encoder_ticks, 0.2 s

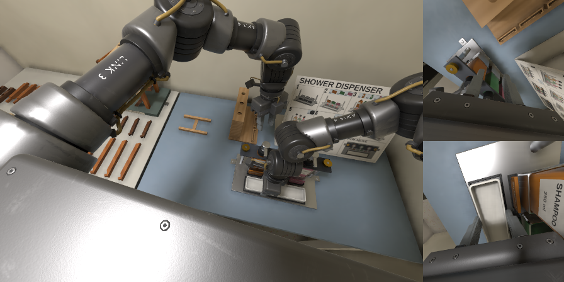R joints 87 9 -126 118 -58 -19 100, 363 -114 33, 0 0 -100, 100 7 0, 49. L joints 98 -8 -113 66 -64 27 33, 536 -57 177, -15 -15 -98, 70 -71 0, 38. Torso joints 796. Base. Camera 116 20 677, 50 15 -85, 29 -96 0
3032,2156,616,3387,1385,1830,3181,49,3158,1953,765,2798,1318,2352,2422,38,796,0,0,2048

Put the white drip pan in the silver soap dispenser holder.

3023,2155,614,3378,1387,1825,3174,46,3158,1954,765,2799,1319,2351,2422,38,796,0,0,2048
